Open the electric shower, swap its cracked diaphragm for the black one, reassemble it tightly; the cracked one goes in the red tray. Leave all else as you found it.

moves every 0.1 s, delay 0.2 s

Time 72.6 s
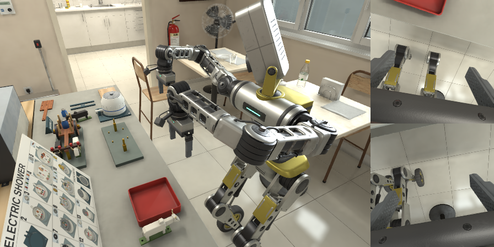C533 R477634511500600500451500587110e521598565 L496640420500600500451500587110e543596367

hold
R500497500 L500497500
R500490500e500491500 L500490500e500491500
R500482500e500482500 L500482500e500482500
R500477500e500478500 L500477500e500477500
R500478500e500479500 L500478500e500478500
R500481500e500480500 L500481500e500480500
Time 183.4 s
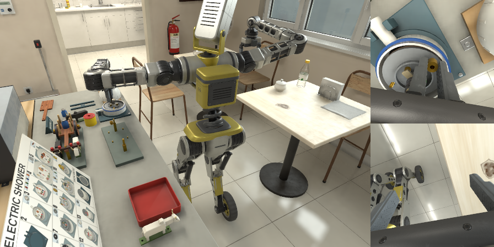C533 R601622621500600500594500534110e649586570 L390665562500600500511500599016e403603491

L500500500500498500500
hold
hold
L500497500
L500496500
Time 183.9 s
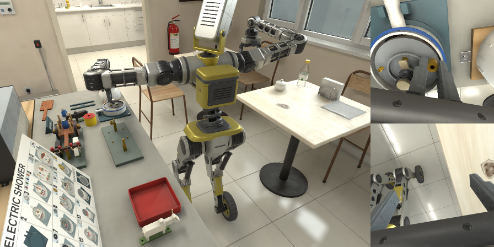C533 R601622621500600500594500534110e649586570 L390665562500600500491500600016e403603491

L500497500
hold
hold
L500492500
L500483499
L502476497500501500500
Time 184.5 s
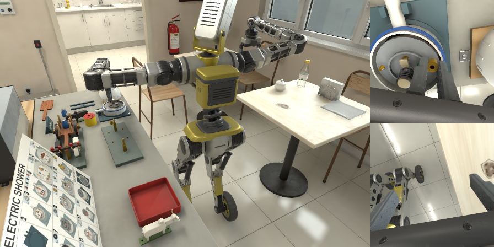C533 R601622621500600500594500534110e649586570 L390663562500600500491500600016e403603491

L507474492500503500500e504484490
L517478480500510500500
L527486467500516500500
L533494459500519499500
L535500458500521499500
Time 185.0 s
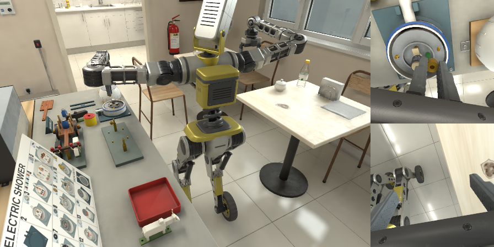C533 R601622621500600500594500534110e649586570 L394652555499600500501500600016e408587482

L533511460499522499500
L530522463499522499500
L523535471500522499500
L516543480500521500500
L509543489500515500500
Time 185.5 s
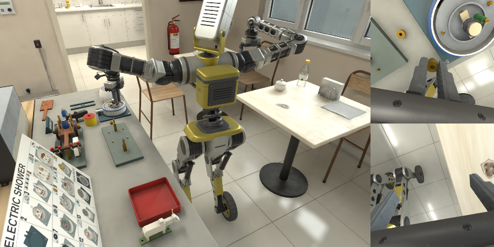C533 R601622621500600500594500534110e649586570 L411657533500600500540500592016e423572469

L504538496500509500500
L501526499
L500514500
L500506500500500500500
hold
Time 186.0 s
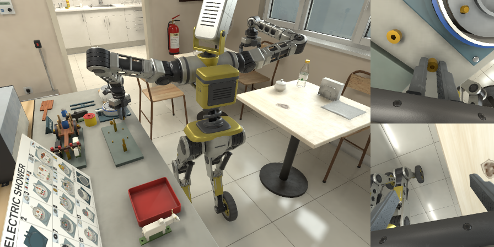C533 R601622621500600500594500534110e649586570 L414676529500600500557500582016e417576473

hold
L500500500500500500514
hold
hold
hold
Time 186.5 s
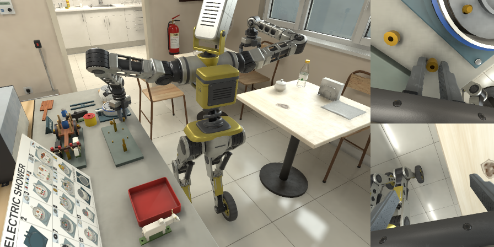C533 R601622621500600500594500534110e649586570 L414677529500600500557500582030e417577473

L500494500
L500483500e509495491
L499469501500503500500
L497456503500508500500
L491454511499514500514
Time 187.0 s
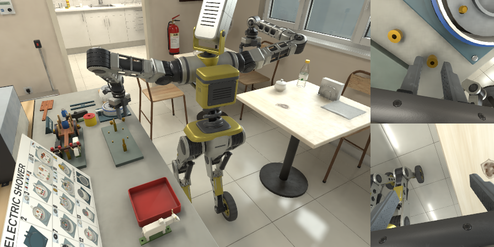C533 R601622621500600500594500534110e649586570 L414670529500600500559500581030e420574470

L482462522500520500500
L473476531500523500500
L468490537500524500500
L470498535500520500500
L478501527500512500500
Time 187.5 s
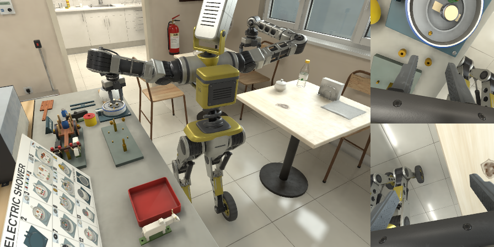C533 R601622621500600500594500534110e649586570 L405653540500600500581500559044e419575470

L487501515500506500500
L495500506
hold
L500500500
hold
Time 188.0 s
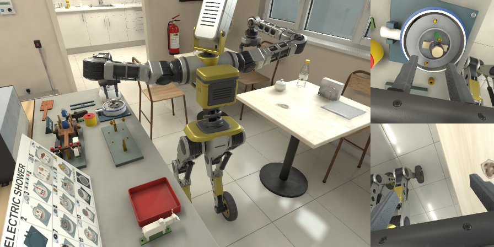C533 R601622621500600500594500534110e649586570 L398653550500600500590500544044e409586480

hold
L498505504
L496510508500499500500
L496517508
L498520504500499500500
L500518501
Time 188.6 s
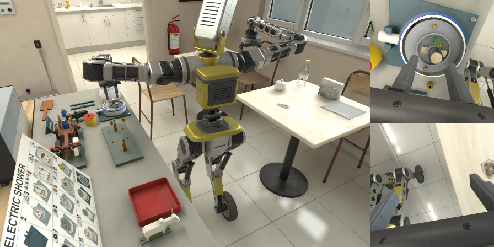C533 R601622621500600500594500534110e649586570 L396657553500600500589500545044e407590482

L500512501
L500506500
L500502500
hold
hold
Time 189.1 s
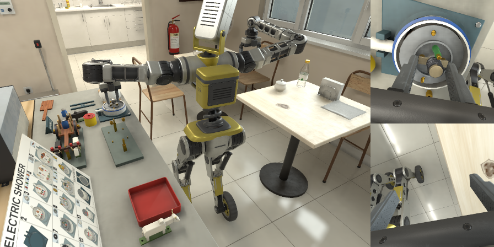C533 R601622621500600500594500534110e649586570 L396663553500600500589500546044e407591483

L500500500500500500476
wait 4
L500500500500500500496
hold
hold
L500493500
L500484500
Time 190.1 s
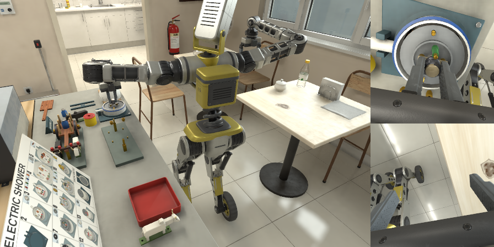C533 R601622621500600500594500534110e649586570 L396663553500600500589500546022e407591483

L499473500
L495467500
L482470499
L467478497
L455486497
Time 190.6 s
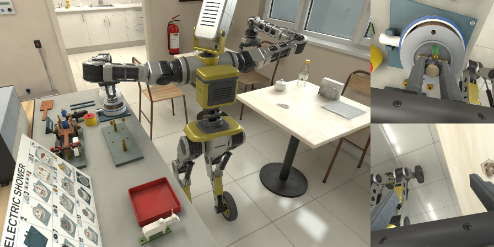C533 R601622621500600500594500534110e649586570 L395651553500600500589500546022e407590482

L449492497
L447498497
L447501496
L447504496
L450508497
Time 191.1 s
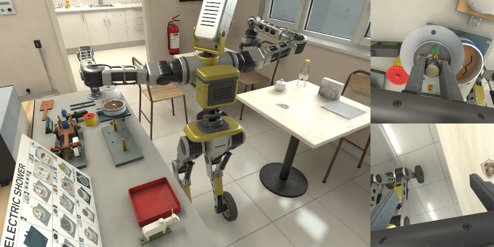C533 R601622621500600500594500534110e649586570 L369646552501600500589499546022e403603491

L463516498
L477523499
L488534499
L496544500e502506495
L500544500
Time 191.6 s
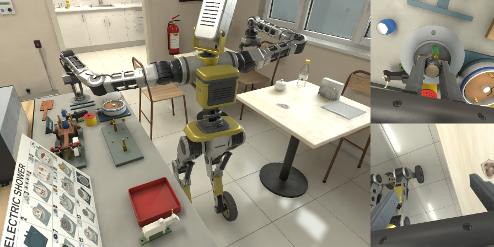C533 R601622621500600500594500534110e649586570 L350652552501600500589499546022e401614504

L500535500
L500523500
L500513501
L500506500
L500501500
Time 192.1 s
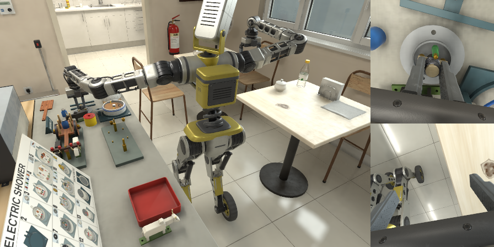C533 R601622621500600500594500534110e649586570 L349672552500600500589500546022e402618502

hold
hold
L500500500500500500522
hold
hold
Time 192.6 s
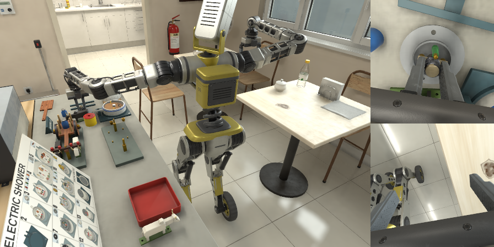C533 R601622621500600500594500534110e649586570 L349673552500600500589500546037e402618502

hold
L500495500
L500486500
L503475500
L508467500
L519466500500500500490
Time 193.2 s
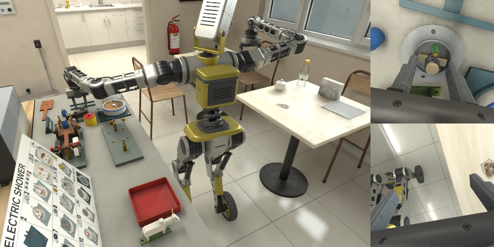C533 R601622621500600500594500534110e649586570 L349669552500600500589500546044e402616502

L533473501
L544483501500500500500
L550491501e510452471
L552497501e512455478
L552500500e512465483
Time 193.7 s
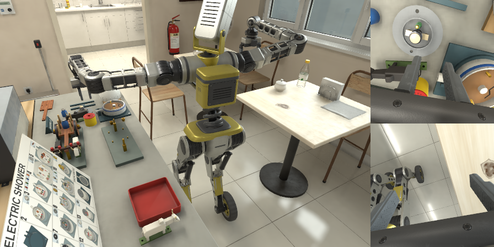C533 R601622621500600500594500534110e649586570 L365655551499600500589501546034e404598489

L551502500e511473487
L549503500
L541505500
L528507501
L516506501
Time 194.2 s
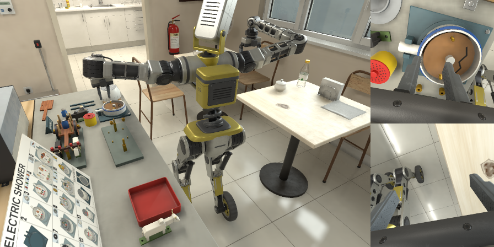C533 R601622621500600500594500534110e649586570 L392656550499600500589501546034e409584482

hold
hold
hold
hold
L498506503
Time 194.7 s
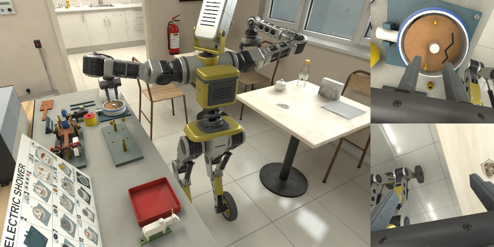C533 R601622621500600500594500534110e649586570 L398657550500600500589500546034e409584481

L497513506
L496519506
L497522505
L499519503
L500512501
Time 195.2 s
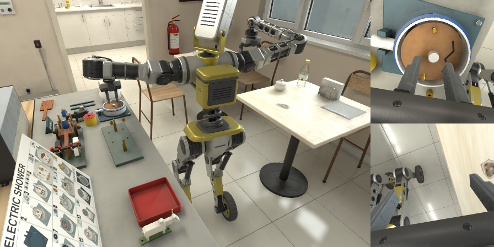C533 R601622621500600500594500534110e649586570 L396665553500600500589500546034e407589484

L500506500
hold
hold
hold
L500500500500500500466
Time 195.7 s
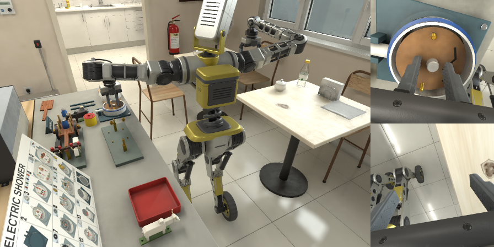C533 R601622621500600500594500534110e649586570 L396668553500600500589500546034e406590485

hold
hold
hold
hold
hold
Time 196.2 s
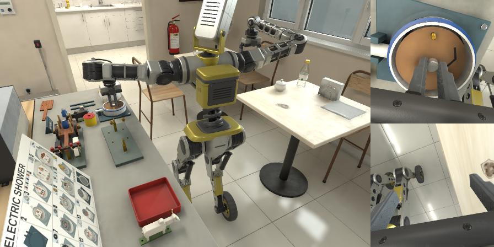C533 R601622621500600500594500534110e649586570 L396668553500600500589500546016e406590485

L500493500
L500484500
L500473500
L501465503
L504465512
L509472523
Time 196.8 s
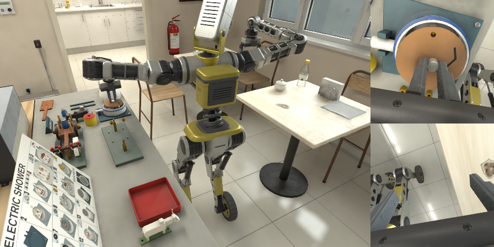C533 R601622621500600500594500534110e649586570 L397658553500600500589500546016e407587483

L513485532
L514495537e484571541
L512500532e491558542
L509500524e496532532
L505500512e499514517
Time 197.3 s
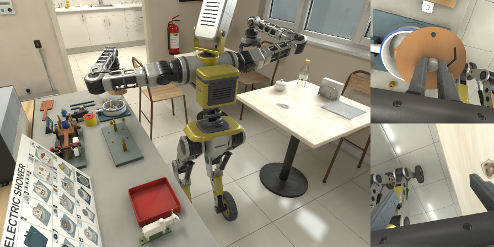C533 R601622621500600500594500534110e649586570 L403650569500600500589500546016e402613499

hold
hold
hold
hold
B496500501
B490500503
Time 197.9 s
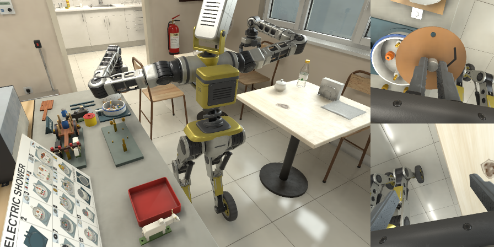C533 R601622621500600500594500534110e649586570 L405650572500600500589500546016e402617503

B483500505
B476500507
B469500509
B462499511
B456499513
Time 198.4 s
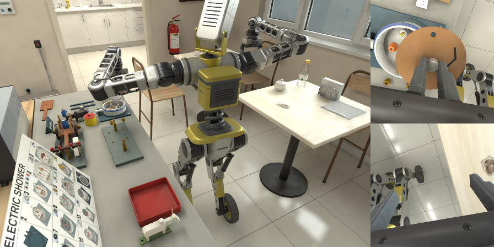C533 R602622614500600500593500536110e651586563 L407650562500600500588500547016e405617491

B450499514
B446500515
B441499517
B437499519
B434499519
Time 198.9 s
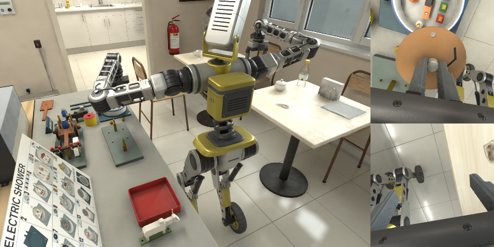C533 R607622594500600500591500540110e659586544 L414650531500600500586500552016e417616458

B431499520
B429499520
R500500500 B428498521
B428498521
B429499521
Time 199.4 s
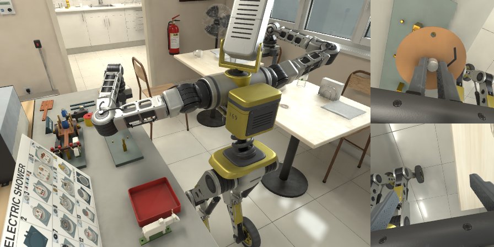C533 R615622565500600500588500547110e671586518 L427650488500600500581500558016e437616415

B430499520
B431499520
B434499519
B438499518
B442499517
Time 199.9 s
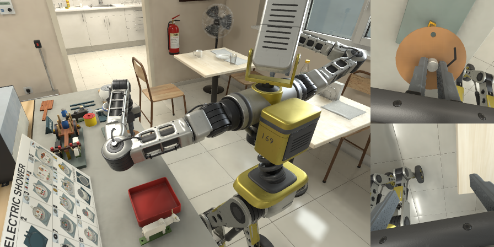C533 R626622535500600500584500554110e684586494 L445650444500600500577500564016e459616372

B446499516
B451499514
B457499512
B463500511
B470500509
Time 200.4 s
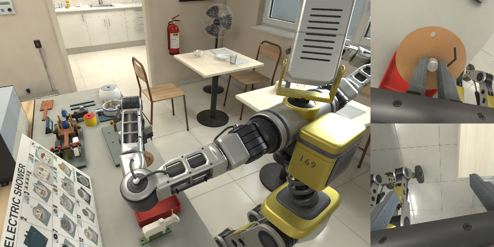C533 R636622513500600500581500559110e696586477 L460650411500600500573500569016e478616342

R500500500 B477500507
B484500504
B491500502
hold
hold
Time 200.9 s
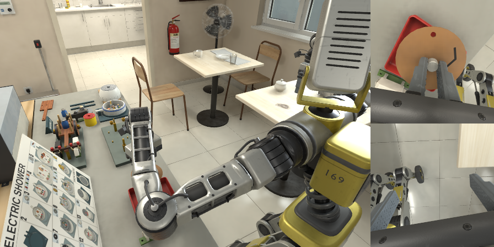C533 R641622504500600500579500561110e701586469 L468650397500600500571500571016e486616330

hold
hold
hold
L499504502
L498509503
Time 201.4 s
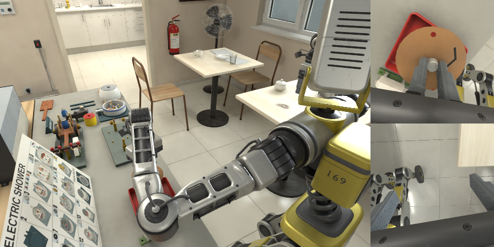C533 R641622504500600500579500561110e701586470 L468650397500600500571500571016e486616331

L499517502
L500522501
L500519500
L499513500
L500507500
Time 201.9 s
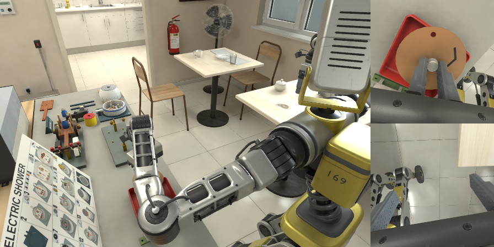C533 R641622504500600500579500561110e701586469 L468658398500600500571500571016e487618330

hold
hold
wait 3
L499499501
hold
hold
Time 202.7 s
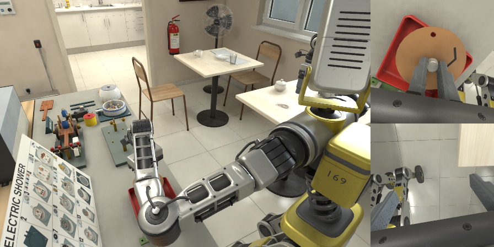C533 R641622504500600500579500561110e701586469 L467660398500600500571500571016e487618330

hold
L504503492
L509508484
L513513480
L514519480
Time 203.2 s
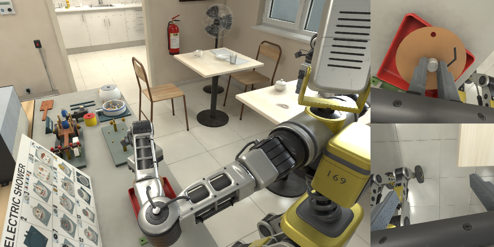C533 R641622504500600500579500561110e701586470 L469661395499600500571500571016e488614326

L509526486
L503530495
L500526499
L500518500
L500508500500500500500
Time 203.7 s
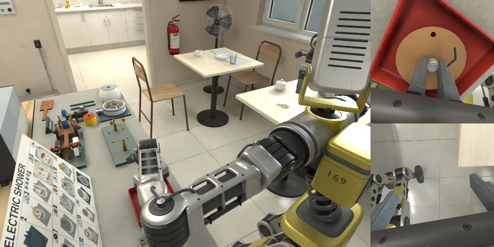C533 R640622504500600500579500561110e701586469 L473675389500600500571500571016e490606320

hold
hold
L500501500499500500518
hold
hold
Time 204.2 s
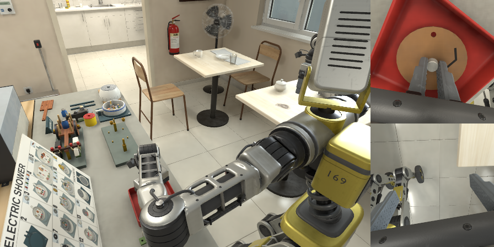C533 R641622504500600500579500561110e701586469 L473677389500600500571500571021e490607321

hold
L500497500
L500488500
L500477499
L499465494
L499458487500500500540
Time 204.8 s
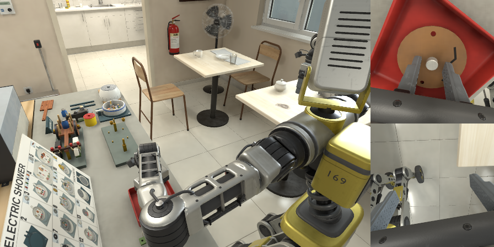C533 R641622504500600500579500561110e701586469 L473675389500600500571500571034e490607320

L497460473500500500540
L496468460500500500531
L494476451
L494483447
L494488445
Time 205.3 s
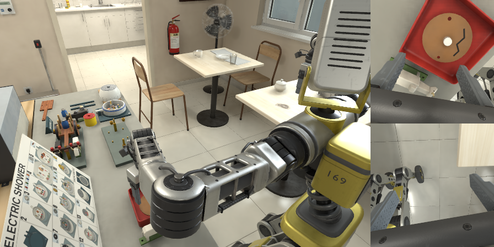C533 R641622504500600500579500561110e701586469 L470654375500600500571501571080e503577312

L494491445
L493494445
L493496444
L494498444
L494498444
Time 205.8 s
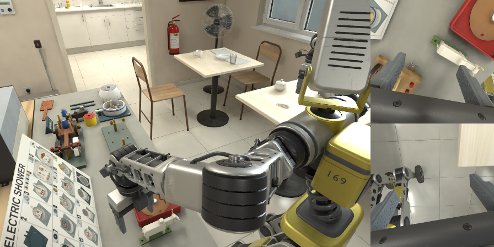C533 R641622504500600500579500561110e701586469 L466649346500600500571500571080e521568304

L494499444
L494500445
L493501445
L493502444
L494503445
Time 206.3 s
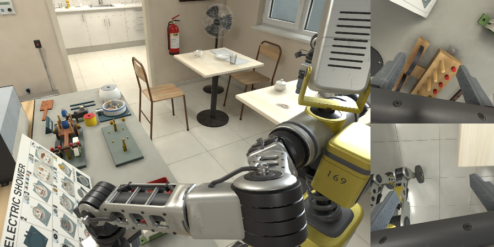C533 R641622504500600500579500561110e701586469 L461648316500600500571500571080e528570299

L494504445
L494505445
L493507445
L493511447
L494514452
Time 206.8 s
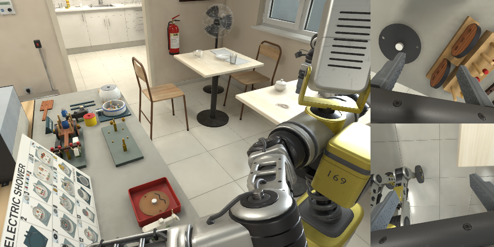C533 R641622504500600500579500561110e701586469 L457650286500600500571500571080e525579297

L496516466
L497516481
L498510493
hold
L500500500500500500500
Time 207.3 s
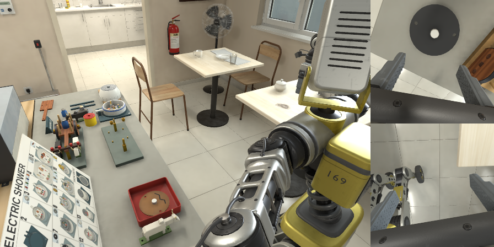C533 R641622504500600500579500561110e701586469 L454658267500600500571500571080e518589297

hold
hold
L496506504500500500460
L492514508500500500460
L489523511500500500463
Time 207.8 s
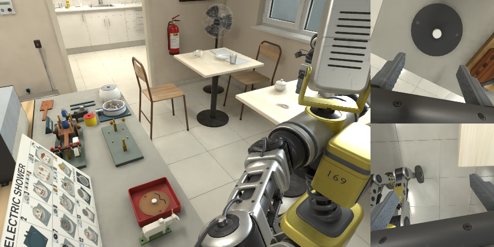C533 R641622504500600500579500561110e701586469 L454658267500600500571500571080e518589297

L489529512
L491532510
L495530506
L498523502
L499514500
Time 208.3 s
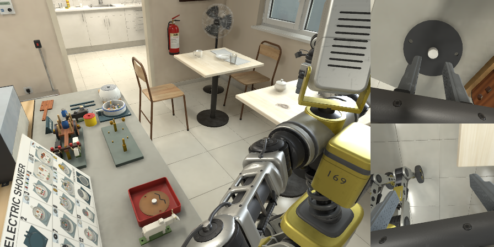C533 R641622504500600500579500561110e701586469 L449672273500600500571500571034e512596299

L500506500
L500502500
hold
hold
L500500501500500500466
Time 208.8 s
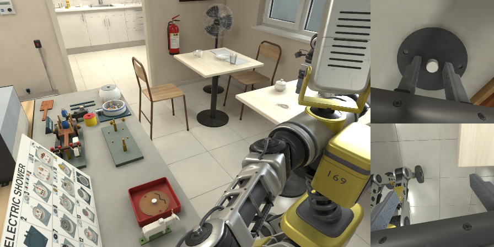C533 R641622504500600500579500561110e701586469 L448678273500600500571500571034e510598300

hold
hold
hold
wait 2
L500492499
L500482500
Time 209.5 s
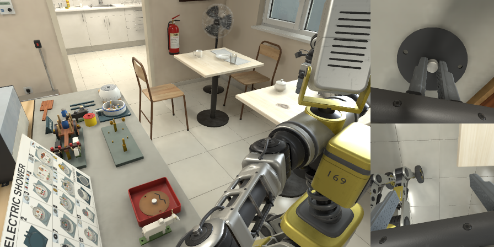C533 R641622504500600500579500561110e701586469 L448678273500600500571500571016e511598300

L501468502500499500500
L503458504500496500500e511476497
L507456515500489500500
L512459527500482500500
L517467538500476500500
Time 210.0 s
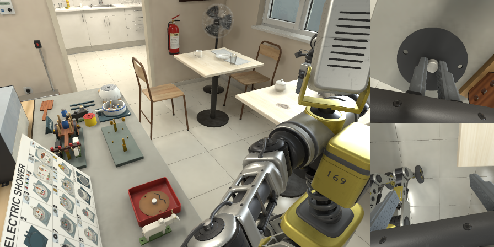C533 R641622504500600500579500561110e701587470 L449663274500600500567500574016e516588298

L520477545501473500500
L521485549501472500500
L522490550501471500500
L523494551501471500500e515472510
L523497551502471500500e511472513
